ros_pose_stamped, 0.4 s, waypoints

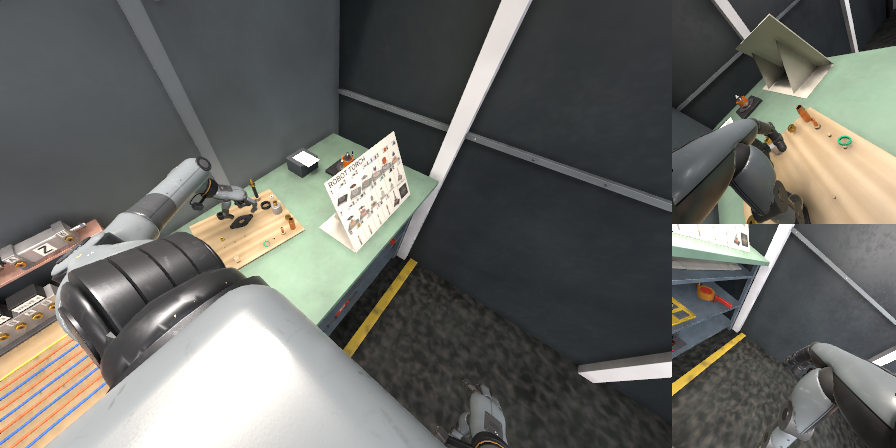R 293 -197 834, 1 1 -100, 100 0 1, 96, tips 17 -13 122, 29 106 123, 6 107 125, -18 107 121. L 307 673 912, -1 0 -100, -94 35 1, 39, tips 17 -8 118, 27 -83 116, 6 -44 75, -13 -41 66. Base. Head 40 52. Camera 108 49 1544, 48 40 -78, 64 -77 0
right_pose: {position: {x: 0.2934, y: -0.1970, z: 0.8341}, orientation: {x: -0.707, y: -0.707, z: -0.005, w: 0.000}}
right_gripper: {position: 0.0960}
right_thumb: {thumb_x: 0.0168, thumb_y: -0.0128, thumb_z: 0.1219}
right_index: {index_x: 0.0291, index_y: 0.1060, index_z: 0.1235}
right_middle: {middle_x: 0.0056, middle_y: 0.1070, middle_z: 0.1246}
right_ring: {ring_x: -0.0180, ring_y: 0.1068, ring_z: 0.1211}
left_pose: {position: {x: 0.3070, y: 0.6731, z: 0.9124}, orientation: {x: 0.570, y: -0.821, z: -0.002, w: 0.003}}
left_gripper: {position: 0.0393}
left_thumb: {thumb_x: 0.0172, thumb_y: -0.0079, thumb_z: 0.1179}
left_index: {index_x: 0.0271, index_y: -0.0834, index_z: 0.1164}
left_middle: {middle_x: 0.0056, middle_y: -0.0440, middle_z: 0.0747}
left_ring: {ring_x: -0.0131, ring_y: -0.0405, ring_z: 0.0662}
base: {forward: 0.0000, left: 0.0000, turn_left: 0.000}
head: {pan: 0.698, tilt: 0.900}

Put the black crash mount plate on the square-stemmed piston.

right_pose: {position: {x: 0.2935, y: -0.1970, z: 0.8341}, orientation: {x: -0.707, y: -0.707, z: -0.005, w: 0.000}}
right_thumb: {thumb_x: 0.0168, thumb_y: -0.0127, thumb_z: 0.1219}
right_index: {index_x: 0.0291, index_y: 0.1059, index_z: 0.1235}
left_pose: {position: {x: 0.3072, y: 0.6941, z: 0.9025}, orientation: {x: 0.751, y: -0.660, z: 0.000, w: -0.002}}
left_gripper: {position: 0.0394}
left_thumb: {thumb_x: 0.0172, thumb_y: -0.0086, thumb_z: 0.1151}
left_index: {index_x: 0.0271, index_y: -0.0835, index_z: 0.1157}
left_middle: {middle_x: 0.0056, middle_y: -0.0434, middle_z: 0.0747}
left_ring: {ring_x: -0.0133, ring_y: -0.0407, ring_z: 0.0658}
